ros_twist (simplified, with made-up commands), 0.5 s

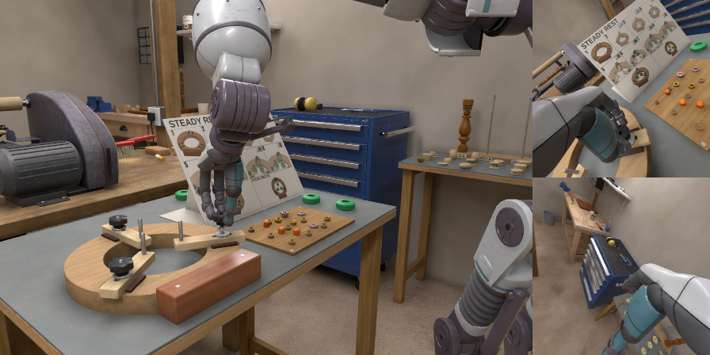R 599 53 573, 0 0 -100, 100 0 0, 119, tips 21 -14 152, 30 130 154, 6 130 155. L -82 713 101, 1 1 -100, -87 -50 -1, 30, tips 22 -32 153, 34 -82 155, 9 -83 155. Base. Camera -887 663 373, 97 -5 -24, -5 -100 0

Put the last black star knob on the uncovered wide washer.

right_twist: {linear: {x: 0.000, y: 0.000, z: 0.000}, angular: {x: 0.00, y: 0.00, z: 0.00}}
right_gripper: {position: 0.119}
right_thumb: {thumb_x: 0.000, thumb_y: 0.000, thumb_z: 0.000}
right_index: {index_x: 0.000, index_y: 0.000, index_z: 0.000}
right_middle: {middle_x: 0.000, middle_y: 0.000, middle_z: 0.000}
left_twist: {linear: {x: 0.000, y: 0.000, z: -0.018}, angular: {x: 0.00, y: 0.00, z: 0.00}}
left_gripper: {position: 0.016}
left_thumb: {thumb_x: 0.000, thumb_y: 0.000, thumb_z: 0.000}
left_index: {index_x: 0.000, index_y: 0.000, index_z: 0.000}
left_middle: {middle_x: 0.000, middle_y: 0.000, middle_z: 0.000}
cmd_vel: {linear: {x: 0.000, y: 0.000}, angular: {z: 0.000}}
